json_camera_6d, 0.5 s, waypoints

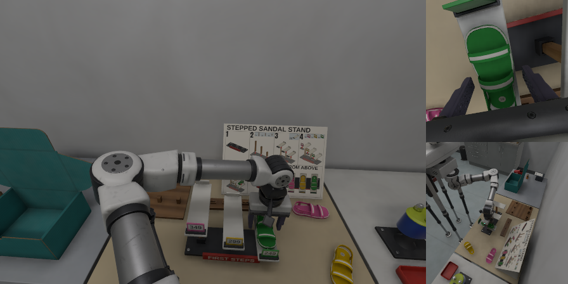R 161 259 635, 0 83 56, -100 -4 7, 76. Base. Camera 671, 0 -83 -56
{"arm": {"position": [0.161, 0.259, 0.635], "rotation": [-0.083, 0.558, -0.826, -0.997, -0.043, 0.070], "gripper": 0.076}, "base": [0.000, 0.000, 0.000]}

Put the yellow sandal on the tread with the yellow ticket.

{"arm": {"position": [0.165, 0.224, 0.610], "rotation": [-0.091, 0.558, -0.825, -0.996, -0.048, 0.078], "gripper": 0.076}, "base": [0.000, 0.000, 0.000]}
